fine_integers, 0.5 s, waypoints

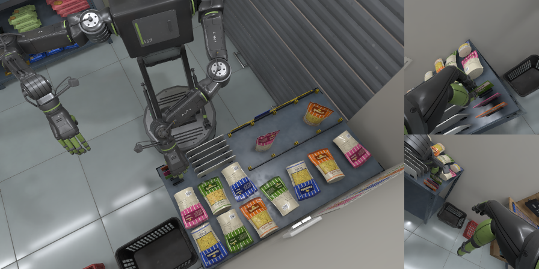R 402 -380 244, -1 1 -100, 98 19 -1, 96, tips 15 -12 123, 21 106 124, 4 106 125, -13 107 122, -28 104 102. L 587 -95 62, 3 1 -100, -99 -15 -3, 0, tips 15 -38 124, 24 -52 125, 6 -52 126, -9 -40 64, -21 -39 58. Base. Camera 919 -42 1170, -38 8 -92, 30 95 -4
40163,-38018,24411,-19885,-24174,10,9600,1503,-1208,12305,2109,10569,12422,397,10637,12531,-1253,10675,12160,-2816,10441,10220,58698,-9466,6228,-23604,20250,-253,0,1503,-3771,12427,2385,-5205,12547,641,-5177,12568,-949,-4031,6376,-2091,-3919,5765,0,0,0

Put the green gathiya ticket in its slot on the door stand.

40172,-38031,24403,-19893,-24181,18,9600,1492,-1200,12307,2112,10562,12425,393,10631,12533,-1256,10666,12164,-2816,10434,10224,57311,-3999,9722,-23502,20188,-141,0,1506,-4330,12244,2285,-4902,12443,630,-4894,12445,-998,-4080,6094,-2136,-3966,5567,-2,-17,1
